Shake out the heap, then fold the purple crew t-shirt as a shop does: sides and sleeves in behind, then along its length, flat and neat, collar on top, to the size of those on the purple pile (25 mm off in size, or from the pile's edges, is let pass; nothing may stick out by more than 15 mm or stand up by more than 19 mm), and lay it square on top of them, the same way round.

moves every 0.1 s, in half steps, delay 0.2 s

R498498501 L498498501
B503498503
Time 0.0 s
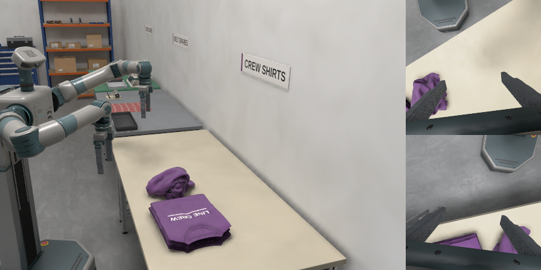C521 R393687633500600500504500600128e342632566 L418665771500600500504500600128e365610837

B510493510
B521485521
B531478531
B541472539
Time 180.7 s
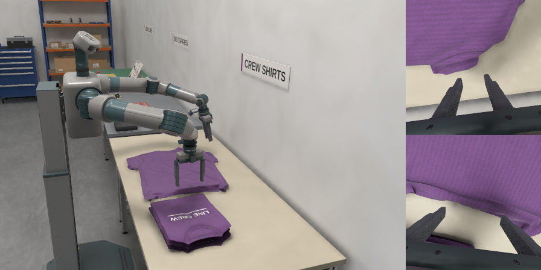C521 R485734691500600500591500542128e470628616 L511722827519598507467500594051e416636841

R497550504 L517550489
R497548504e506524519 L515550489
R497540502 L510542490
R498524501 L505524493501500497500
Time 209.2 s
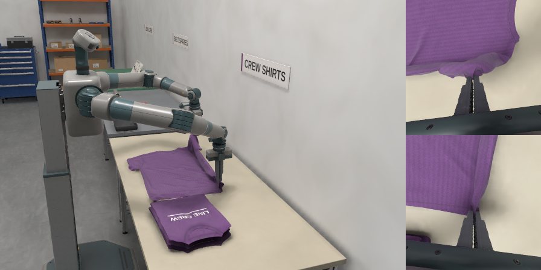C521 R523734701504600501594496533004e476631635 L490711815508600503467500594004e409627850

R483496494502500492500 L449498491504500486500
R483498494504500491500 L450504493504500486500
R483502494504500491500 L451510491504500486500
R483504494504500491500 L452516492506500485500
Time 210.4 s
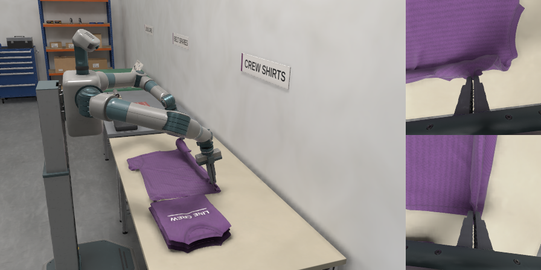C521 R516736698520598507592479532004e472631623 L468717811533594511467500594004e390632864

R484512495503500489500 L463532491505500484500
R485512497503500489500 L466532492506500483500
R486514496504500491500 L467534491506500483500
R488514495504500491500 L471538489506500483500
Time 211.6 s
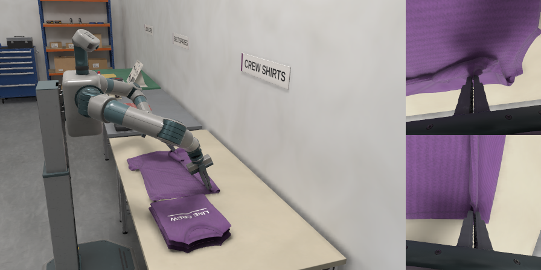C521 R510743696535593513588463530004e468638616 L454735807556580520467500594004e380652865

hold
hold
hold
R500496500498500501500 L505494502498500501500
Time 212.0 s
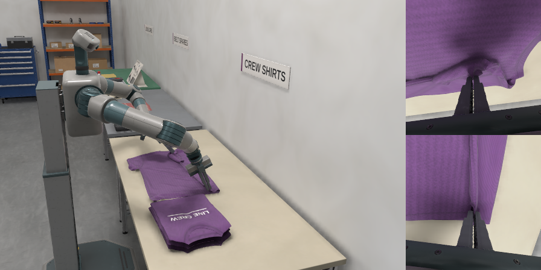C521 R510744696536592513587461530004e468639615 L453737807558579520467500594004e380655865

R504492503497500504500 L514486504497500504500
R509488504497500506500 L524476507498500508500
R512486505496500509500 L534468508495500512500
R514486504495500512500 L541464512494500515500
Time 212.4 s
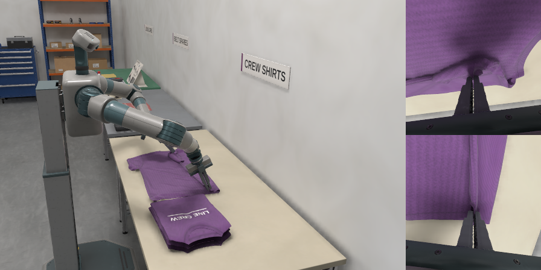C521 R511744696535593513587462531004e468639616 L455736807557580520467500594004e380654865

R515484506495500512500 L546460513495500516500
R516482505496500514500 L548458512495500516500
R516480507496500514500 L548458512494500517500
R516480505494500515500 L550458511494500517500
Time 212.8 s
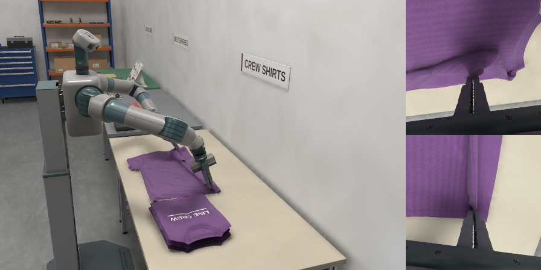C521 R513741697529595510590469532004e470636619 L462730809550585518467500594004e384647865

R517480506493500513500 L550456511493500516500
R517484506493500513500 L552460512494500515500
R518486508495500512500 L552464515494500515500
R521486509495500512500 L556468515494500515500
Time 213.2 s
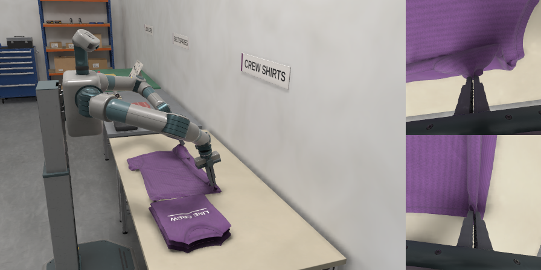C521 R516739698522597507592477532004e472634623 L470724811542589515467500594004e389639864

R521486509495500512500 L556470515494500515500
R523488508495500512500 L559472515496500514500
R521490509496500514500 L559472515495500512500
R520490507496500514500 L557474516495500512500
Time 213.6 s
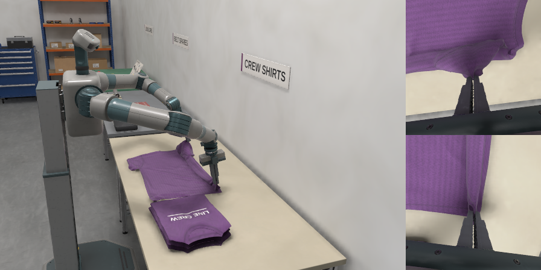C521 R520737699515599505593485533004e474633628 L479719813534593512467500594004e395634861

R520490507495500512500 L559472515495500512500
R521488509495500512500 L557474516496500514500
R521488509495500512500 L559474515496500514500
R523492508495500512500 L559480515497500511500
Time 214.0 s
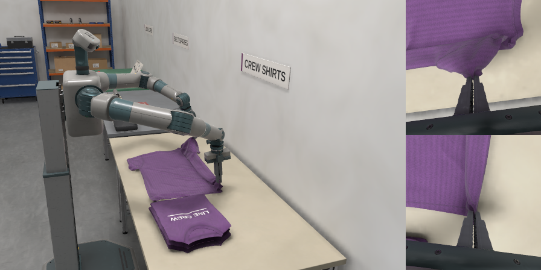C521 R524736701507600502594492533004e476633633 L489715816527596509467500594003e401631857

R523496508496500509500 L560486517497500506500
R524500510 L558500518500500500500
R524506510 L561512519502500495500
R524510510 L561522519504500491500
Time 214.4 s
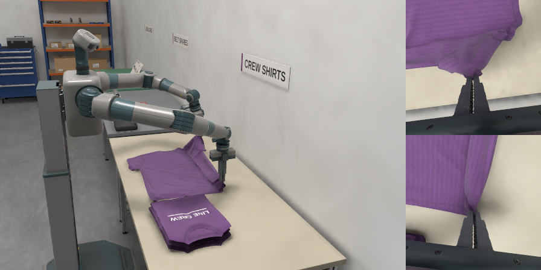C521 R528735702501600500594499533004e477634640 L499713818521598507467500594003e408629850

R525512509 L564524520503500489500
R525512509 L563526518505500488500
R524514510 L561528519505500488500
R523514508 L557534516505500488500
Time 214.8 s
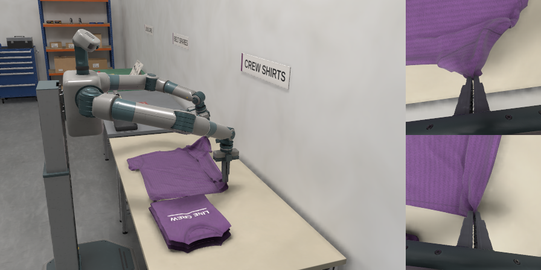C521 R532737704500600500594500533004e478636645 L510716822524597508467500595003e413632845

R518516508 L550540516504500486500
R517518506 L544548514504500486500
R515520506 L540550514506500485500
R513520507 L536552512506500485500
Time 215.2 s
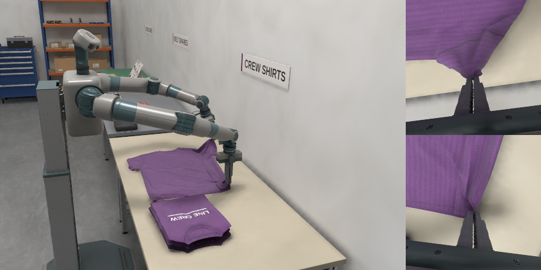C521 R536740705500600500594500533004e478639650 L519722824530595510467500595003e417636839

R511518503 L532548512506500485500
R508516502 L525542509505500488500
R505512502 L520532507504500491500
R503506501 L511518503
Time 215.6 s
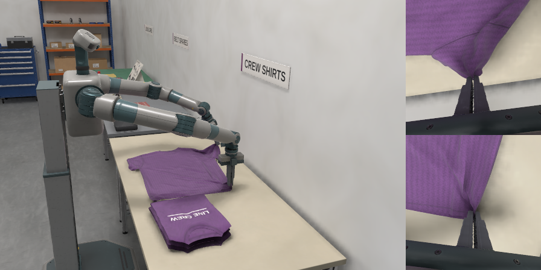C521 R539743706500600500594500533004e478642655 L526731826537592513467500595003e419643834

L503508501
hold
hold
hold
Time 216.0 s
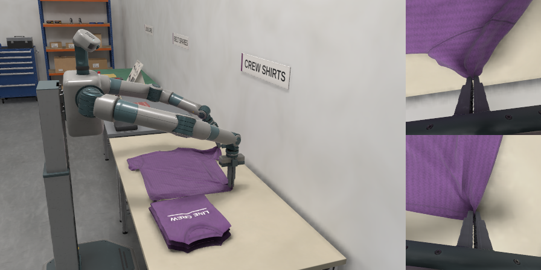C521 R540745706500600500594500533004e478643657 L528734827540591514468500595003e420646831

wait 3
Le503520489
Le499530489
L497498499e495542487
Le494544485
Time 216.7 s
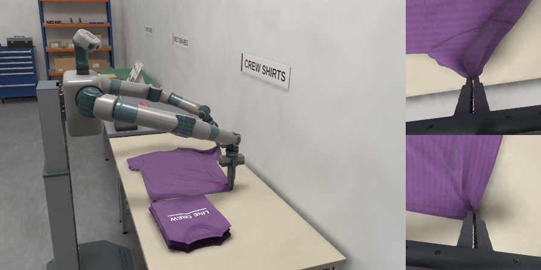C521 R540745706501600500594500533004e478644657 L528734827540591514468500595003e420646831

Le493544483
Le495544482
Le494542481
R496496500 L493494499
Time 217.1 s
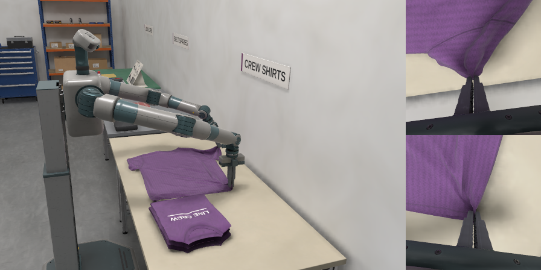C521 R540745706501600500594500533004e478643657 L528734827540591514468500595003e419652831

R492494498 L486490499
R489490497 L477482497
R484488495 L469478494
R481484495501500502500 L463472491
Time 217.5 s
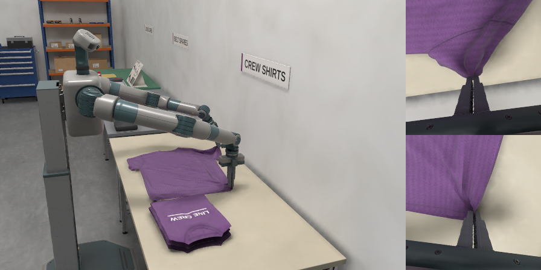C521 R539745706501600500594500533004e478643656 L527734827540591514467500595003e417657831

R480484493 L459468493
R477484492 L458466491
R477484492 L456466490498498501500
R477484492 L456468490
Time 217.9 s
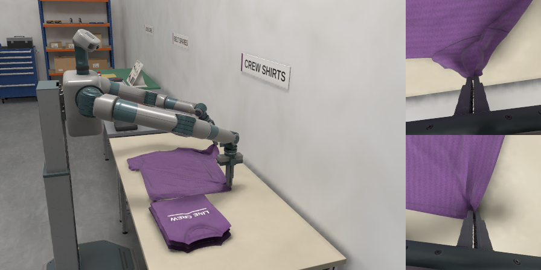C521 R537743705500600500594500533004e478642653 L522730826540590514467500595003e413657837

R478484494 L456468490
R480484493502502499500 L454470491
R479486491501502497500 L453472490499500498500
R479488491503500494500 L450476489
